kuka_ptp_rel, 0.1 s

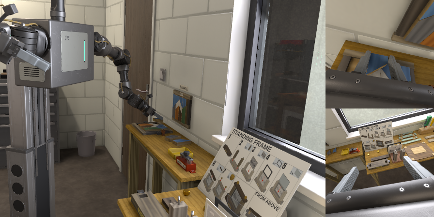R joints 80 123 -67 127 -35 29 -96, 348 -509 481, 75 44 -50, 54 -84 7, 110. L joints 10 81 -86 100 47 -45 -83, 347 671 75, 66 51 -55, 62 -79 0, 44. Torso joints 911. Base. Camera 871 -1220 558, -25 94 -21, 96 27 5

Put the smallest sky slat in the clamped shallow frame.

R: PTP_REL {A1 0.02, A2 0.04, A3 -0.06, A4 -0.03, A5 0.02, A6 0.05, A7 -0.05}
L: PTP_REL {A1 -0.13, A2 0.04, A3 -0.06, A4 -0.12, A5 0.12, A6 0.14, A7 0.10}
L: GRIP(34.4)
